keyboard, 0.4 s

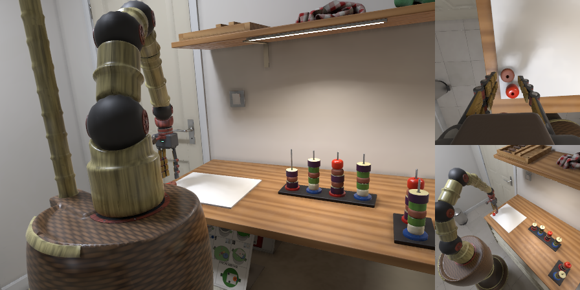R -238 409 1263, 0 100 0, 86 0 -52, 52. Base. Camera 482, -2 23 97, 100 8 0

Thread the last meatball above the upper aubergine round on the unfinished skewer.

> f31 x10
